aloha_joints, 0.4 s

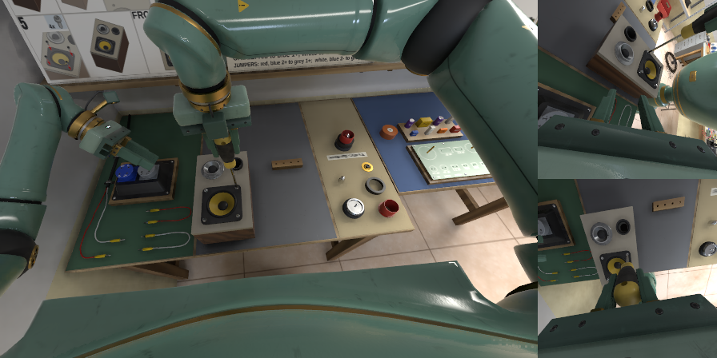R joints 102 3 -90 95 -119 109 50, 391 60 280, 0 -1 -100, 12 -99 1, 31. L joints 38 38 -14 83 150 -144 -163, 445 267 186, -25 -70 -67, -83 -20 52, 40. Torso joints 357. Base. Head -5 59. Camera 127 -5 595, 51 -4 -86, -9 -100 0
[0.667, 0.660, -0.245, 1.446, 2.618, -2.518, -2.852, 0.36, 1.781, 0.051, -1.577, 1.652, -2.083, 1.906, 0.869, 0.29, 0.357, 0.000, 0.000, 0.000, -0.085, 1.036]

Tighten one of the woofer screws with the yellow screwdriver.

[0.667, 0.661, -0.245, 1.448, 2.619, -2.517, -2.851, 0.36, 1.849, 0.042, -1.644, 1.651, -1.971, 1.804, -0.071, 0.01, 0.357, 0.000, 0.000, 0.000, -0.085, 1.036]
